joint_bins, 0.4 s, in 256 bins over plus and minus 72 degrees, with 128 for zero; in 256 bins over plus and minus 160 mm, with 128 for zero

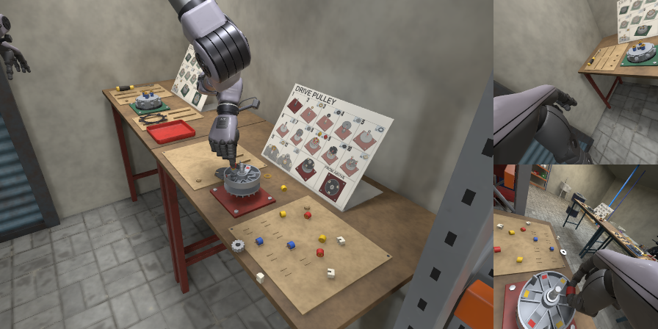R joints -40 33 110 41 -105 -150, 43 -427 124, -6 -9 -99, -95 30 3, 1, tips 15 37 124, 22 60 125, 5 44 62, -12 42 56, -28 40 51. L joints 21 21 80 23 -65 -4, 593 425 260, 0 0 -100, -100 0 0, 96, tips 15 12 123, 26 -105 124, 5 -106 125, -16 -106 122, -40 -102 103. Torso joints 742. Base. Camera -784 -410 594, 86 -6 -50, -7 -100 0

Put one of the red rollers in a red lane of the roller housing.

132 123 121 123 130 121 1 128 128 128 128 128 128 128 128 128 128 128 128 128 128 128 128 128 128 128 128 128 255 128 128 128 128 128 128 128 128 128 128 128 128 128 128 128 128 128 128 128
